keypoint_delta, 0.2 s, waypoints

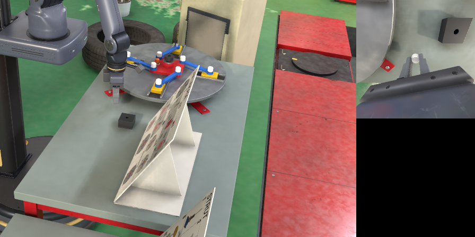R -135 966 1536, 1 100 0, 14 0 -99, 20. Base. Camera 1011, 5 56 83, 100 -9 0

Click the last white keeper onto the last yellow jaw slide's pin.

R500485500504500480498500520 B500500500
